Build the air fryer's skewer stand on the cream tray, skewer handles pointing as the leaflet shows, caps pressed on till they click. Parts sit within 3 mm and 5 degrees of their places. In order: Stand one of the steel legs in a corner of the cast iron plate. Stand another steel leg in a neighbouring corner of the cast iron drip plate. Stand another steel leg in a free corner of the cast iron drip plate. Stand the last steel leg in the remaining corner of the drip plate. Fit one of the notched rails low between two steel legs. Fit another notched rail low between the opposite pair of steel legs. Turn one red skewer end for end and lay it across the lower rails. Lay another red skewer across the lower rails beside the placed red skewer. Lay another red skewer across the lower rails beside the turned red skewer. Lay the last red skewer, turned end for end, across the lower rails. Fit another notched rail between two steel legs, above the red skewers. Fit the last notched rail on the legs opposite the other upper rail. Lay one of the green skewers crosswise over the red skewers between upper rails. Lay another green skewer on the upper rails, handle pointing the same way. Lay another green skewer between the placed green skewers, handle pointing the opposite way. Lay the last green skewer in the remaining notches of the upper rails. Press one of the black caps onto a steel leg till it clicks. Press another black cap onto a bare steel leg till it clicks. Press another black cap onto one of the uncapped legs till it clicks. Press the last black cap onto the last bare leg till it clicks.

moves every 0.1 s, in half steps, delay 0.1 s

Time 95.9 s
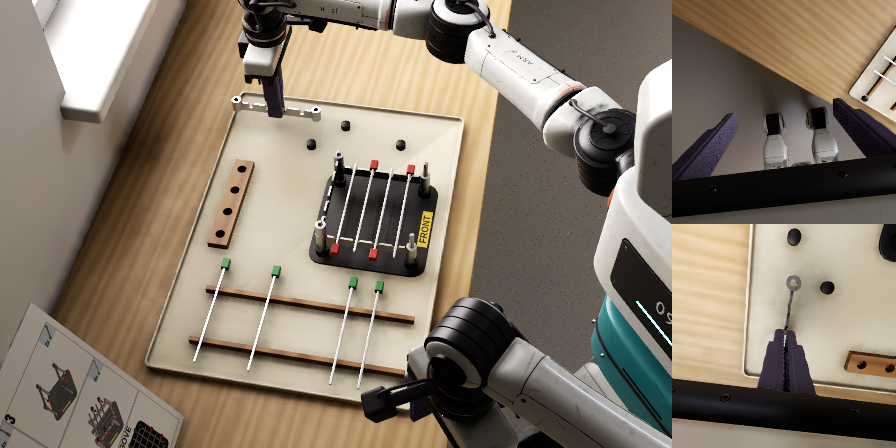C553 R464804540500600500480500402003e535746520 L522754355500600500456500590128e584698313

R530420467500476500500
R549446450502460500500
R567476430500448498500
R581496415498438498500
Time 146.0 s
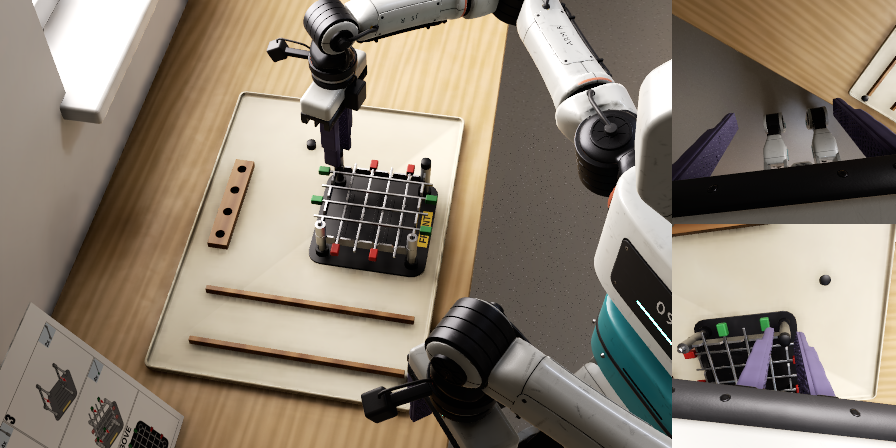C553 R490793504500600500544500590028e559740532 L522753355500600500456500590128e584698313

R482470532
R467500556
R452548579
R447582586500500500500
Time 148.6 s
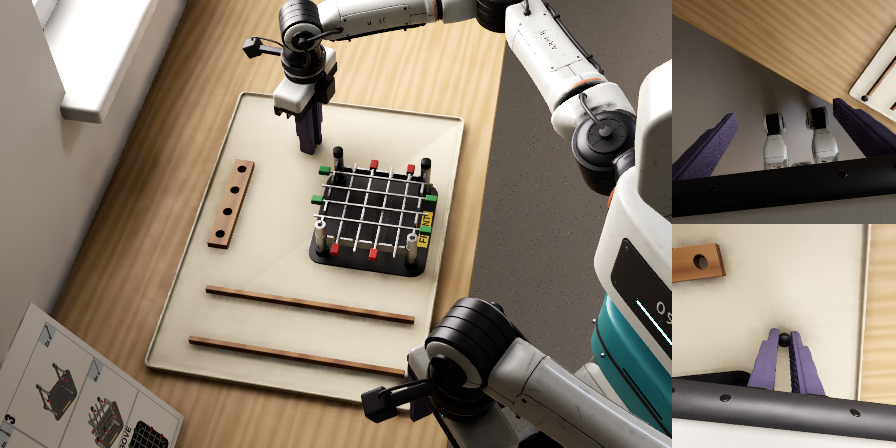C553 R479815525500600500545500589015e553741530 L522753355500600500456500590128e584698313

hold
R500498500
R500484500
R500468496
R502450480
R503436456
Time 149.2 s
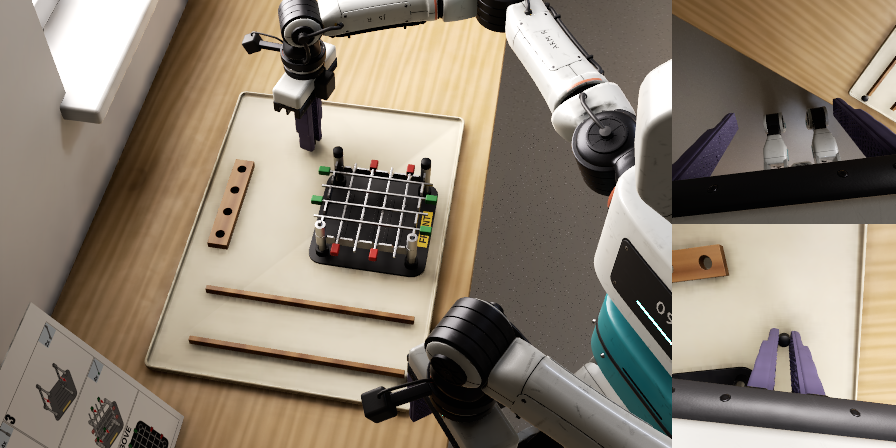C553 R479808523500600500545500589015e554740530 L522753355500600500456500590128e584698313

R506430416
R511432382
R513436367
R513444361
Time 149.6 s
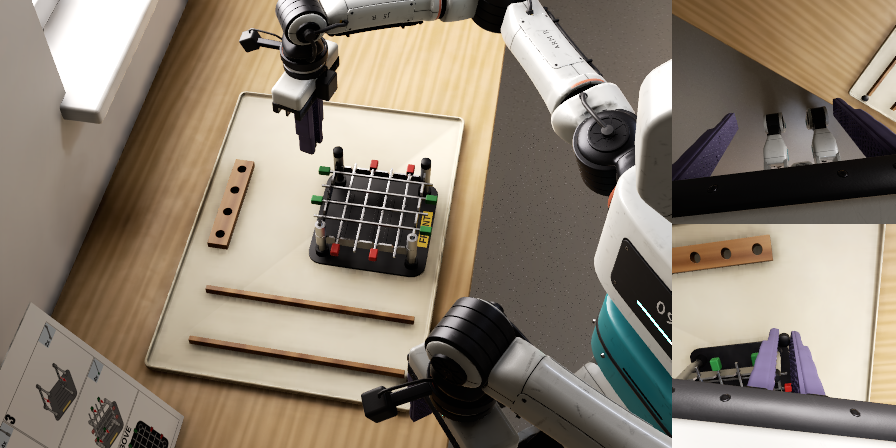C553 R481793500499600501545500589015e549742528 L522753355500600500456500590128e584698313

R515466361
R514490371
R508506402e451512470
R506514438e470504480
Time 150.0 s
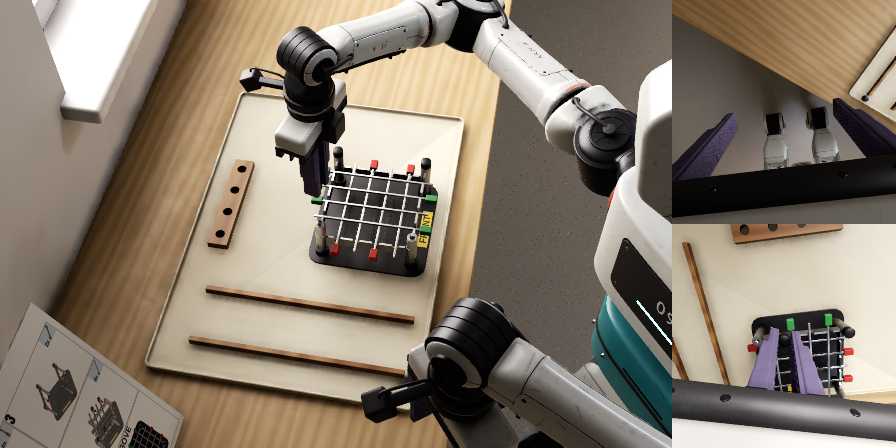C553 R483789473500600501545499589015e536746521 L522753355500600500456500590128e584698313

R504520470e491502495
R501522492e500502502
Re502500502
R500504500
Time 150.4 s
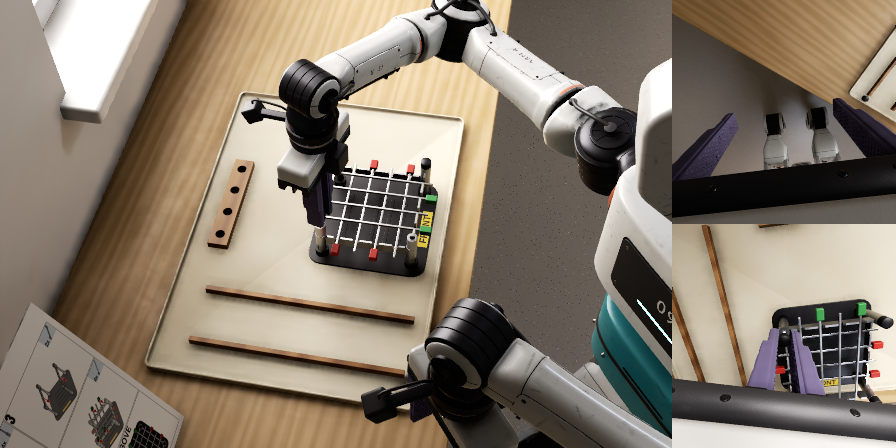C553 R484793470500600500545500589015e535746520 L522754355500600500456500590128e584698313

hold
hold
R498506502
R498510502
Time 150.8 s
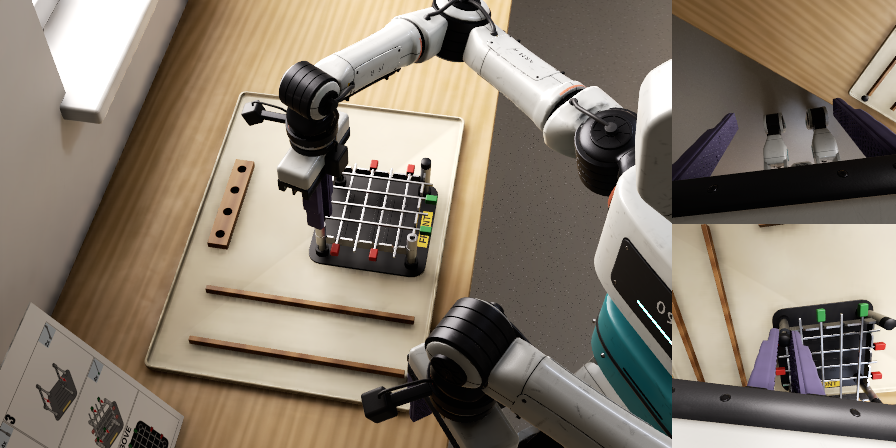C553 R484794470500600500545500589015e536746520 L522753355500600500456500590128e584698313

R500512500
R500510500
R500506500
hold
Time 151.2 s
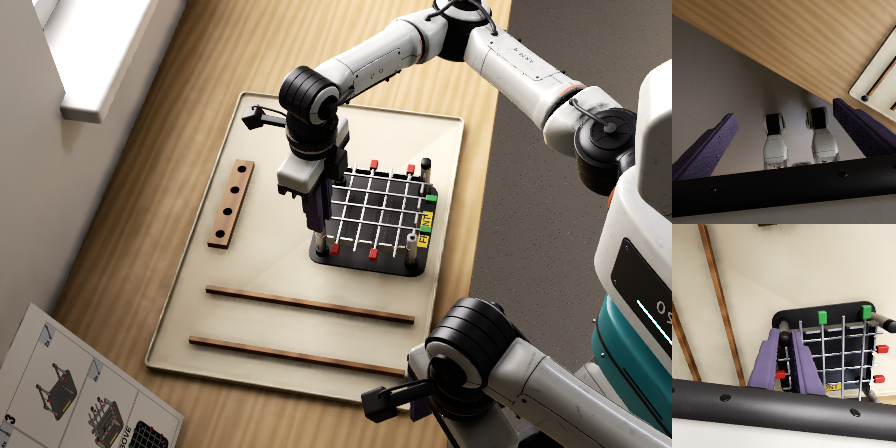C553 R483796470500600500545500589015e536746520 L522753355500600500456500590128e584698313

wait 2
R500502500
R500506500
R500508498
R500510498
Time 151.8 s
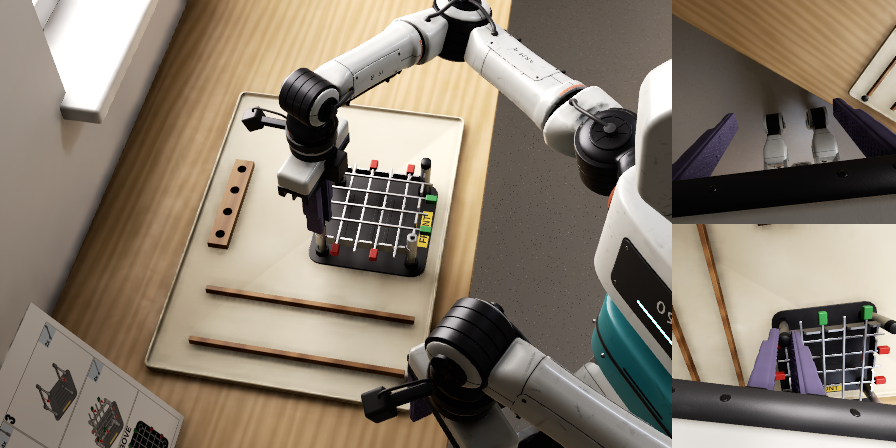C553 R483796470500600500545500589015e536746520 L522753355500600500456500590128e584698313

R500512500
R502516500
R502520500
R502524500
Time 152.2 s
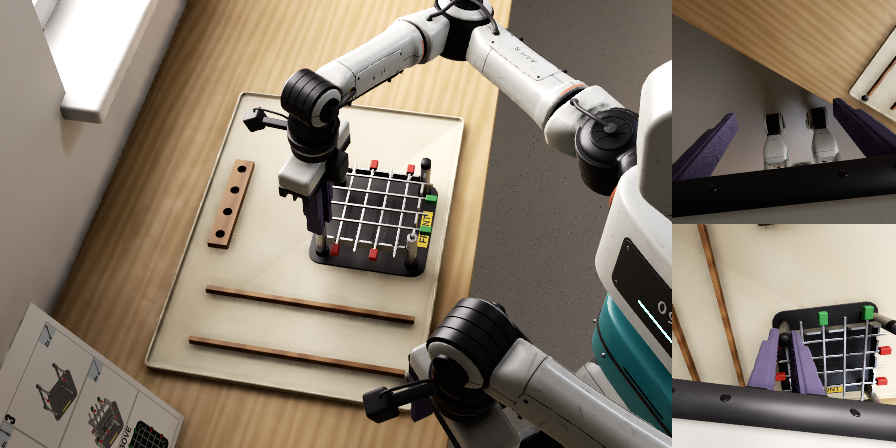C553 R483797469499600500545501589015e537746521 L523753355500600500456500590128e584698313

R500528500
R498502502500500500500
R500502500500500498500
hold
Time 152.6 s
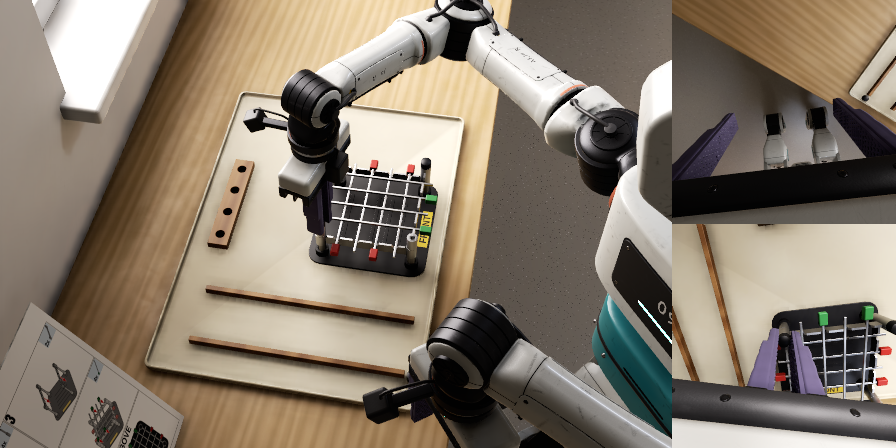C553 R483797470500600500545500589015e536746521 L522754355500600500456500590128e584698313

hold
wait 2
R500502500500498500513
R502502500
hold
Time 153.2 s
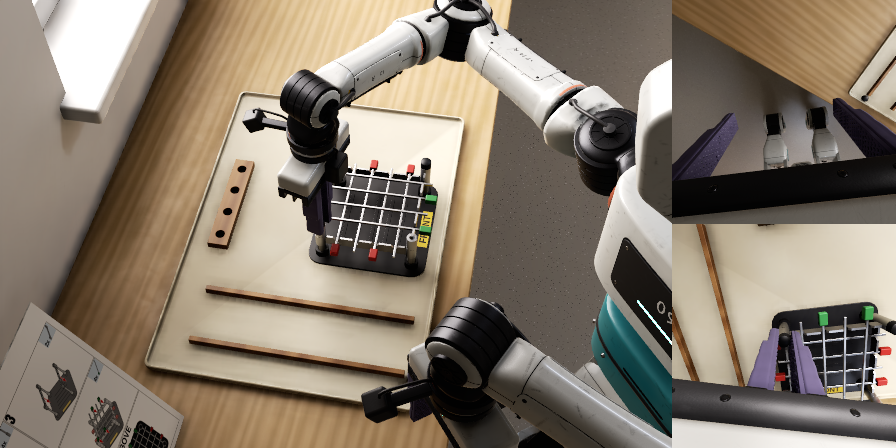C553 R483797470499600500545500590015e536746521 L522753355500600500456500590128e584698313

R502502500500500498500
hold
hold
hold
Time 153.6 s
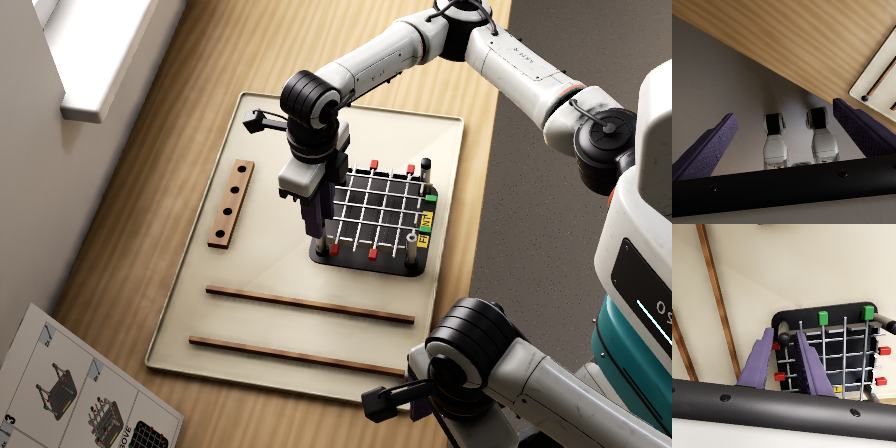C553 R484797470500600500545500590028e536746521 L522753355500600500456500590128e584698313

R500482498
R500460496
R508458483500498500500
R521474462500494500500
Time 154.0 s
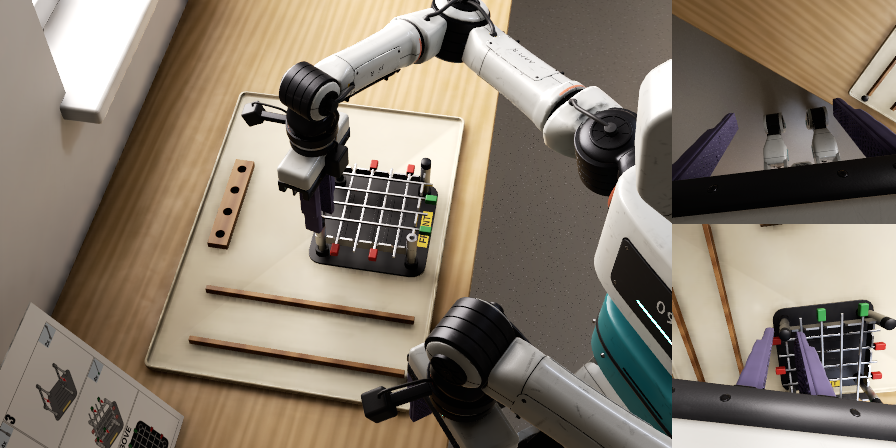C553 R484791468500600500544500590028e534746519 L522753355500600500456500590128e584698313

R536492434500490500500
R549506411500488500500
R557524398500486500500
R559538397500486498500
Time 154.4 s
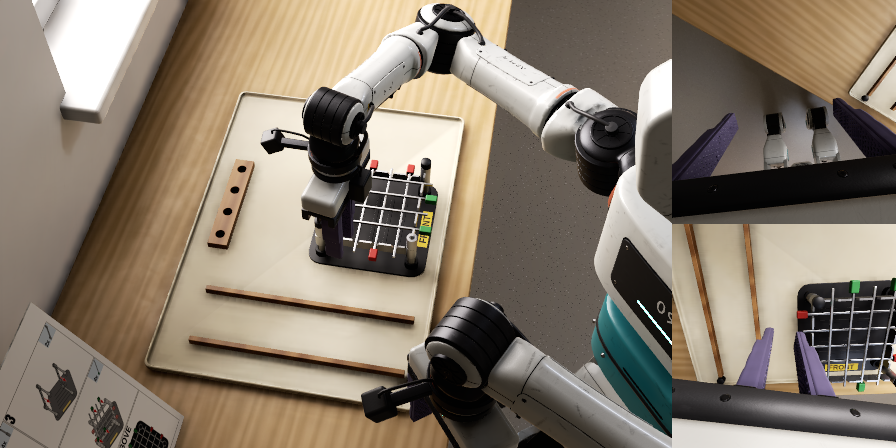C553 R494792450499600500536500593028e527749513 L522753355500600500456500590128e584698313

R558546394500486498500
R558550394498486500500e451524438
R557550398498486500500
R555544402498488500500
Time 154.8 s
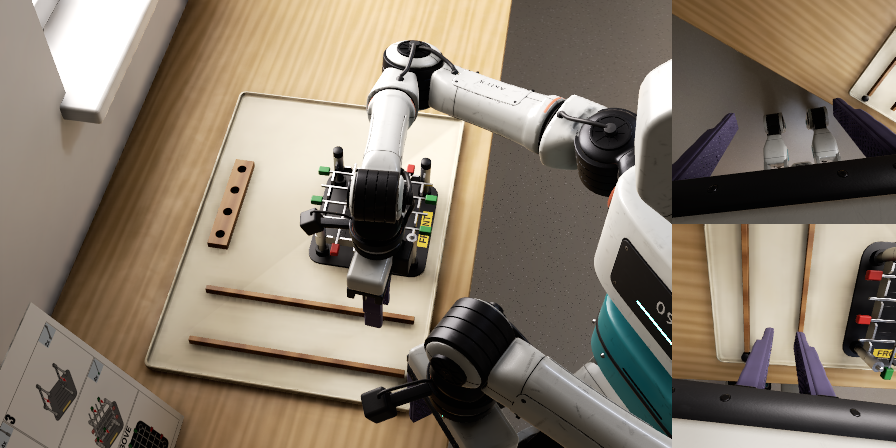C553 R507802427499600501526499597028e516754498 L522754355500600500456500590128e584698313

R544536423498490498500e468518436
R529526449498492500500e481500459
R515512474498496500500e490492481
R505504491
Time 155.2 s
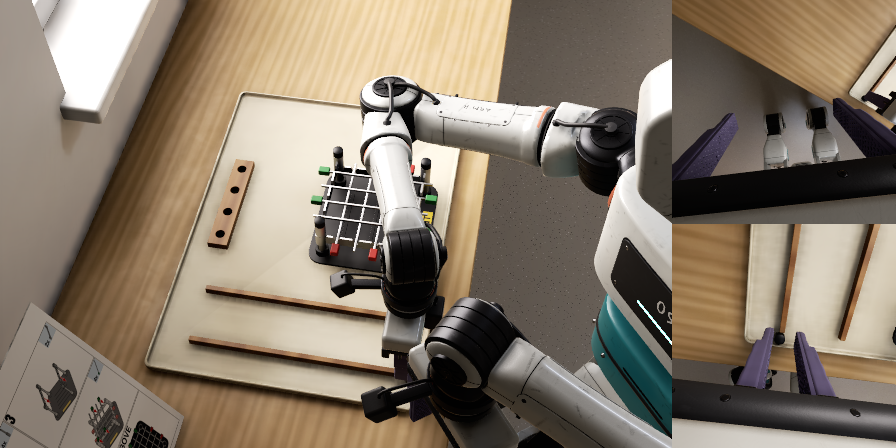C553 R514808414500600501520499598028e511756488 L522753355500600500456500590128e584698313

hold
hold
R502508500
R504516499
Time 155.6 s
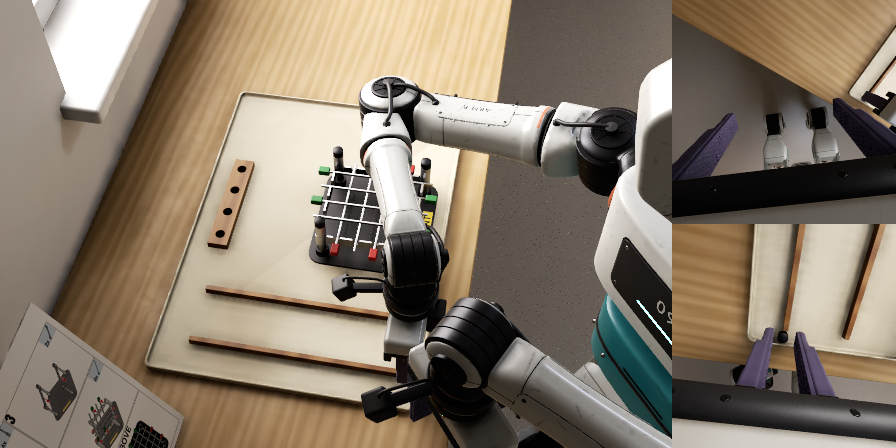C553 R514809414500600500520500598028e511756488 L522753355500600500456500590128e584698313

R504524499
R502526500
R500522500
R498514500
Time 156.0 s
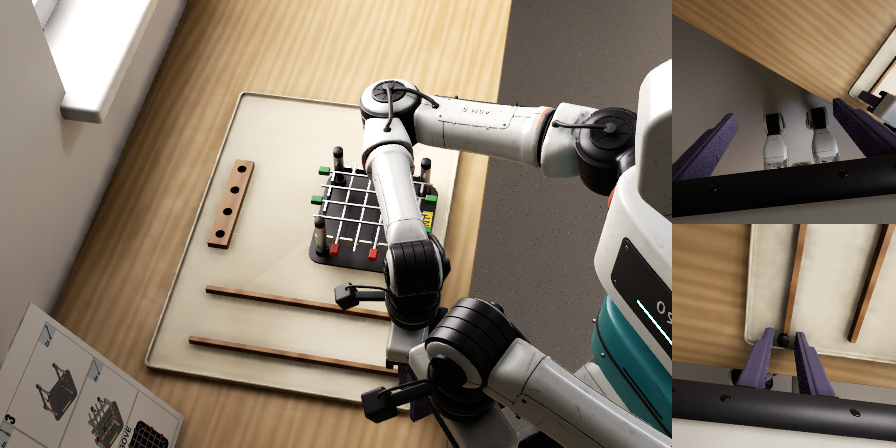C553 R515815414500600500520500598028e511758488 L522753355500600500456500590128e584698313

hold
R500502500
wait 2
R500500500500500500472
hold
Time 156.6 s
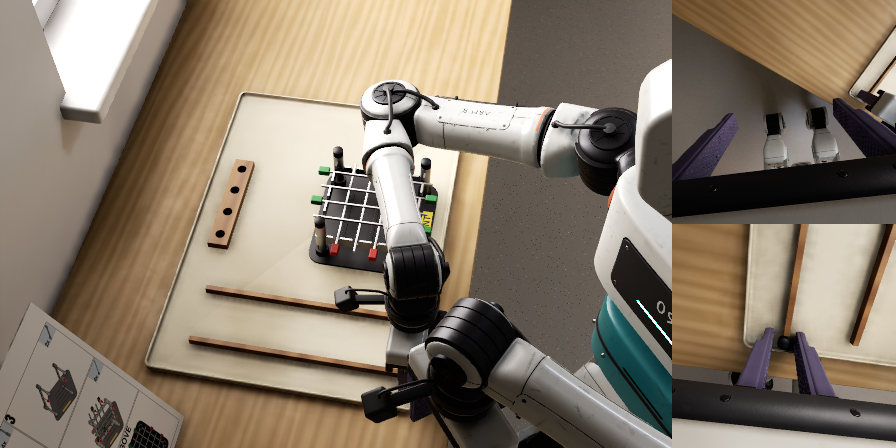C553 R515815414500600500520500598025e511759488 L522753355500600500456500590128e584698313

hold
hold
R500498500
R500484500
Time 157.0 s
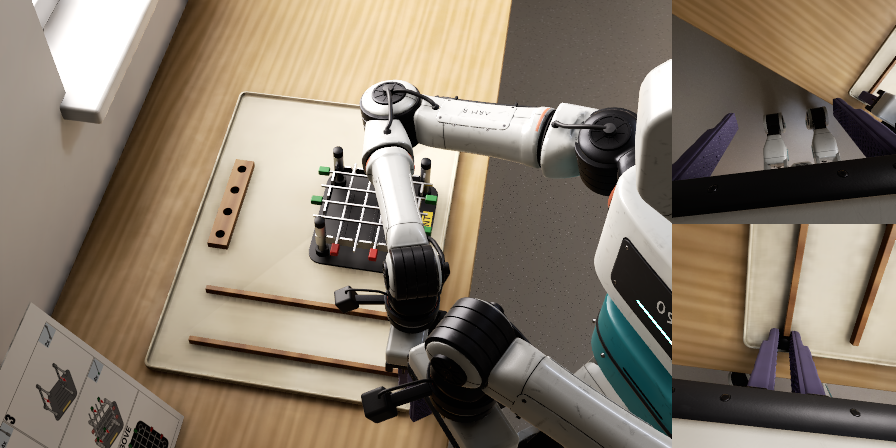C553 R515815414500600500520500598015e511759488 L522753355500600500456500590128e584698313

R500468502
R501450510
R501436526
R502430563
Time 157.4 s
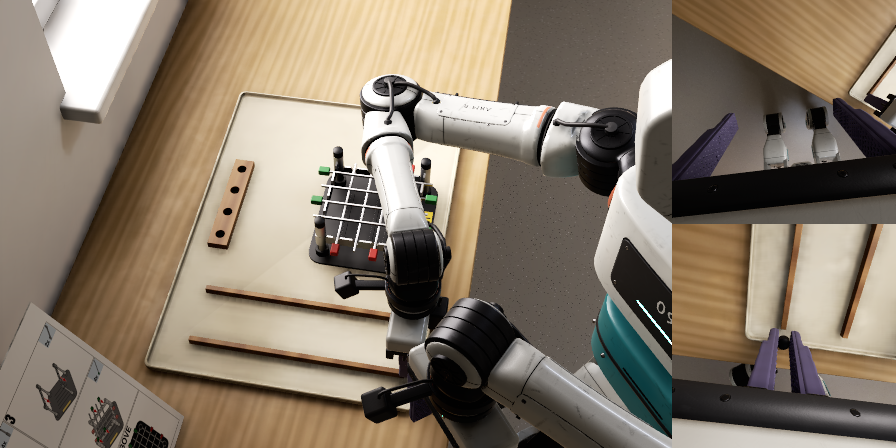C553 R515804417500600500520500598015e511754490 L522754355500600500456500590128e584698313

R504432597
R505442622
R506454632
R506474632
